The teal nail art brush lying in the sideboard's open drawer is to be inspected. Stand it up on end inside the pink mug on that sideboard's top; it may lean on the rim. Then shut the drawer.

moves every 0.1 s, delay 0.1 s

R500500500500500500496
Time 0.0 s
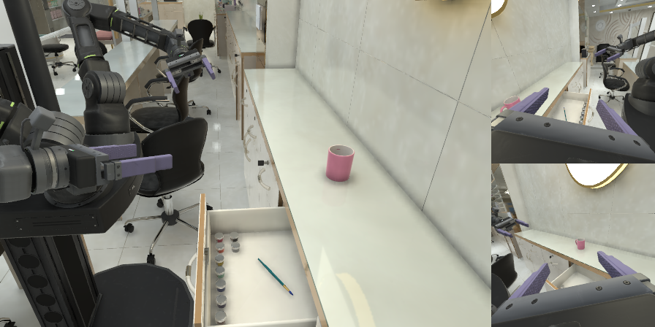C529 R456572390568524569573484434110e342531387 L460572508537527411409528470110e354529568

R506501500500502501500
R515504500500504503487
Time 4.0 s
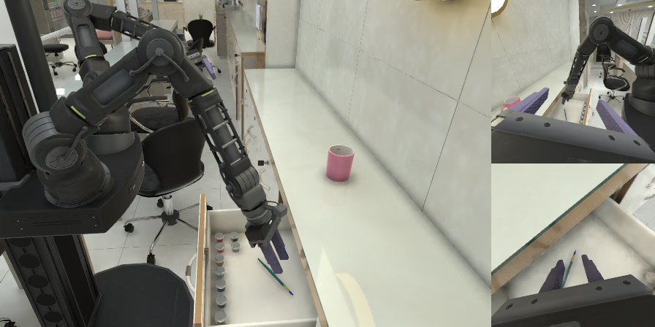C529 R525673415538591484459501409041e456540440 L460572509537527411409528470110e354529568

R505533509500502502500
R504525507500502501500e506529521
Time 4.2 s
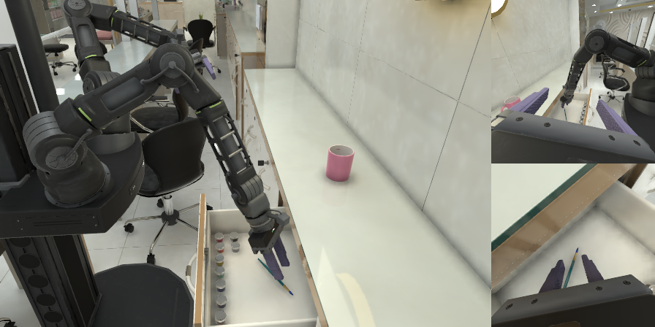C529 R526681417536592483458500409041e459548445 L460572509537527411409528470110e354529568

R503517504
R501508502500500500500
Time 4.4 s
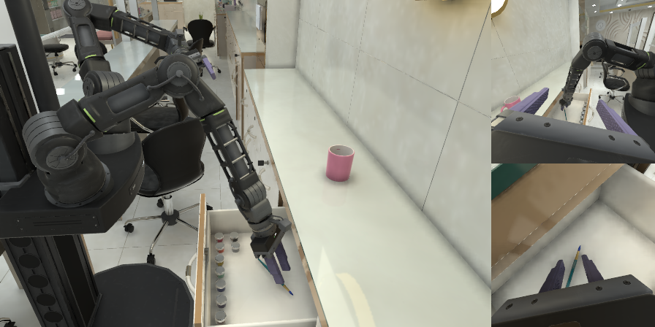C529 R527685418535592483456500410041e459551448 L460572509537527411409528470110e354529568

hold
hold
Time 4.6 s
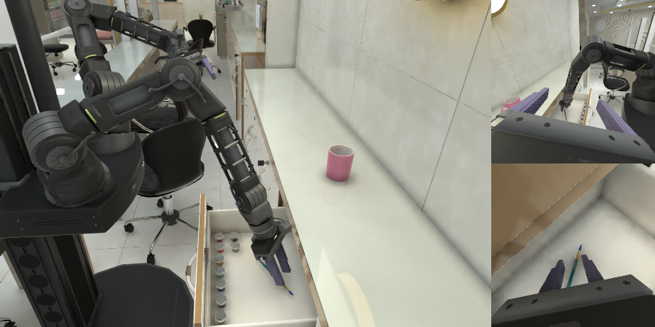C529 R527686419535592483457500410041e460553449 L460572509537527411409528470110e354529568

hold
hold
hold
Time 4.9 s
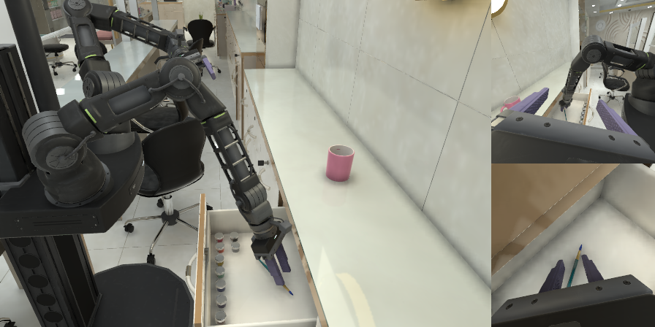C529 R527686419535592483457500410041e460553449 L460572509537526411409528470110e354529568

hold
R499499498
hold
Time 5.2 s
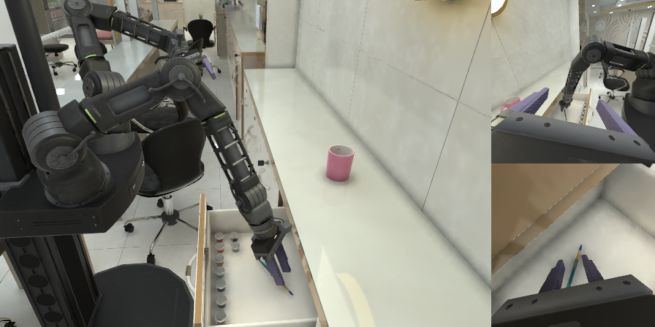C529 R527686419535592483457500410041e460553449 L460572509537526411409528470110e354529568

hold
hold
